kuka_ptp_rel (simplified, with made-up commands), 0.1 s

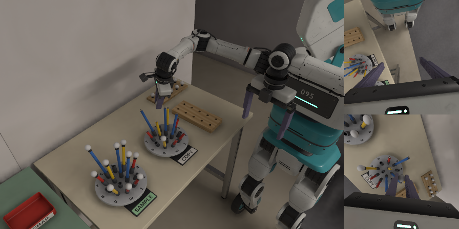R joints 114 62 -105 86 -94 106 48, 470 -479 232, -5 -29 -95, -45 -85 28, 23. L joints 128 7 -93 83 -52 96 -102, 372 -29 356, 0 0 -100, 0 100 0, 128. Torso joints 394. Base. Camera 1049 285 988, -50 -57 -65, -75 66 0

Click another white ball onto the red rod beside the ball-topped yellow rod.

R: PTP_REL {A1 -0.05, A2 -2.76, A3 -0.53, A4 1.56, A5 0.95, A6 0.41, A7 4.12}
R: GRIP(0.0)
L: PTP_REL {A1 -0.05, A2 0.06, A3 -0.02, A4 0.01, A5 -0.03, A6 -0.02, A7 -0.05}
